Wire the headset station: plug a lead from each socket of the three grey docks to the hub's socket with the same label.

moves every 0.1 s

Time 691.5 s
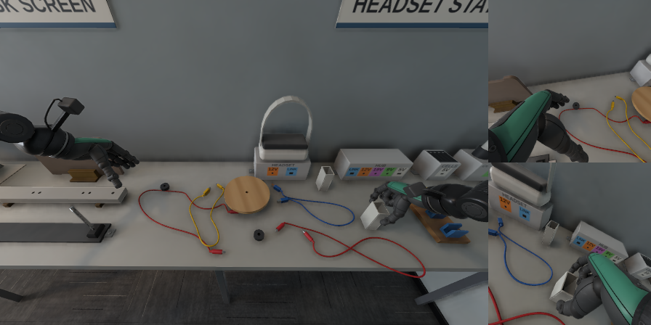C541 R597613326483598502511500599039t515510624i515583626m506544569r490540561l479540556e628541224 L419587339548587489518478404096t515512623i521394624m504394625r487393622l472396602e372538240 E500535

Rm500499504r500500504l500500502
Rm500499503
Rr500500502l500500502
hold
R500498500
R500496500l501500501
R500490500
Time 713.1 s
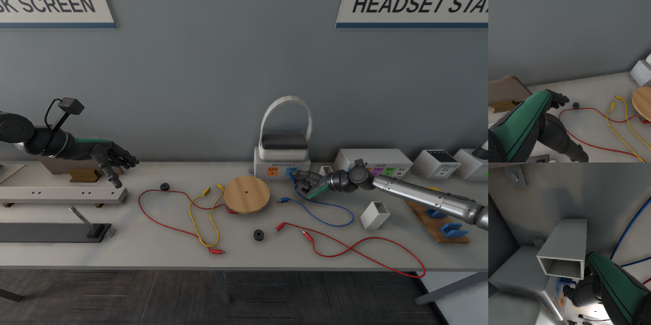C541 R545618367424505564499600491002t514539623i516567627m506545562r490543556l478541551e612558266 L419587339548587489518478404096t515512623i521394624m504394625r487393622l472396602e372538240 E500535

Rt501491501i499501498m500499506r500499504l500498505
Rt501492501i499499498m500500506r500498507
Ri499497498m500500503
R500500499m500500502r500501503l501500502
Ri499496499m500500502r500500502
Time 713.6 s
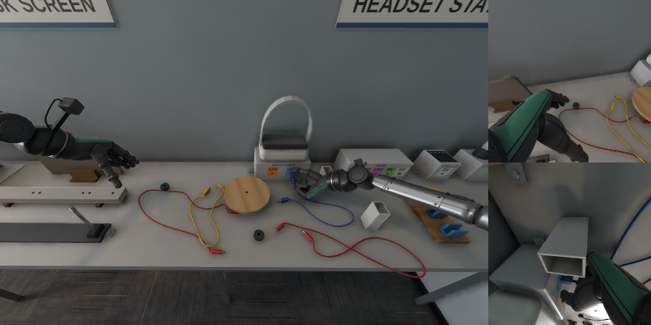C541 R545618367423505564499600491013t515529624i515569625m506544569r490541563l478539557e612558266 L419587339548587489518478404096t515512623i521394624m504394625r487393622l472396602e372538240 E500535

R501501499i500496499m500500502r500500502l501500502
R502503499i500495499m500500502l500500502
R504504497i500495500m500500502
R509503494m500500502r500499501l500500501
R513498490i500500501m500500502
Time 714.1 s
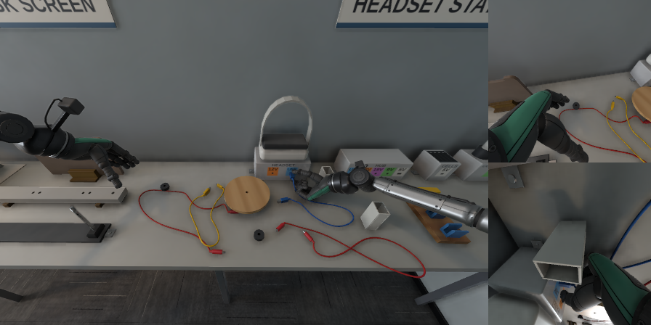C541 R546619366423505564499600491011t515528624i515564625m507544572r490541565l478539559e613559265 L419587339548587489518478404096t515512623i521394624m504394625r487393622l472396602e372538240 E500535

R515491487m500500502
R515480487500499500500i500502500
R512467489500498499500i500501500m500500501
R507466488501495496500
R502477485502491492500
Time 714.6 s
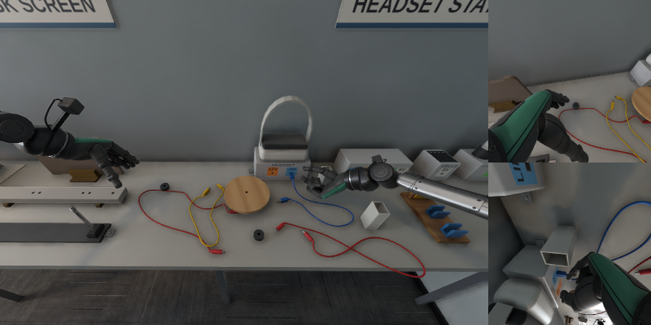C541 R553609360422507562501600491012t515528624i515566625m507544574r490540566l479539559e619553258 L419587339548587489518478404096t515512623i521394624m504394625r487393622l472396602e372538240 E500535

R499491482502487489500
R498497481502485488500
R497498482503484488500
R497499483503484488500
R496499484503484488500
